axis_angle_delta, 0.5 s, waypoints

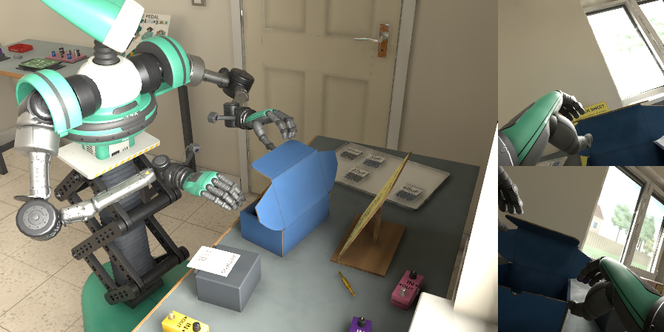R 545 -24 919, 72 27 -64, 69 -20 69, 42, tips 15 18 124, 21 75 125, 4 75 125, -12 76 122, -27 80 110. L 555 156 1018, 82 -29 -50, -55 -16 -82, 40, tips 15 -19 124, 21 -74 126, 4 -74 125, -12 -75 121, -28 -77 109. Base. Camera 1227 -772 1598, -56 66 -49, 78 63 -4

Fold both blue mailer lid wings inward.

right position: 4.1 -7.8 4.3; rotation: 0.97 0.02 -0.24 24.3; gripper: 3.9; thumb: 0.0 0.2 0.0; index: 0.0 -0.1 0.0; middle: 0.0 -0.1 0.0; ring: 0.0 -0.2 0.0; little: 0.0 -0.3 0.0
left position: 3.1 10.4 -2.0; rotation: -0.95 0.31 0.01 25.0; gripper: 4.0; thumb: 0.0 0.0 0.0; index: 0.0 0.0 0.0; middle: 0.0 0.1 0.0; ring: 0.0 0.0 0.0; little: 0.0 0.0 0.0
base: 0.0 0.0 0.0
